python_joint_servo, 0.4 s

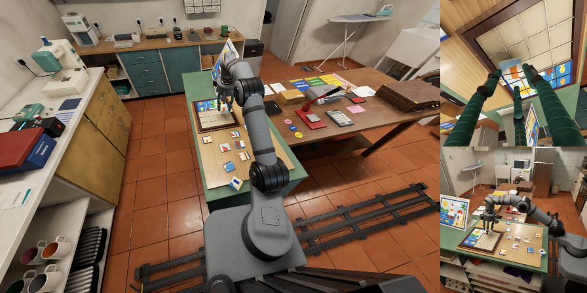R joints 16 -21 49 48 -25 82 -40, 752 -2 76, 23 0 -97, -36 93 -9, 57. Torso joints 700. Base. Head -10 52. Camera 14 156 647, 60 -11 -79, -18 -98 0
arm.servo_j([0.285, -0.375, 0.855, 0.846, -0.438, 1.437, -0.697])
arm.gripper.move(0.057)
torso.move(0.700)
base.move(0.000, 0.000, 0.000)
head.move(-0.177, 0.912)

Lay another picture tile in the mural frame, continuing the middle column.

arm.servo_j([0.143, -0.244, 1.013, 0.577, -0.450, 1.513, -0.928])
arm.gripper.move(0.052)
head.move(-0.178, 0.912)
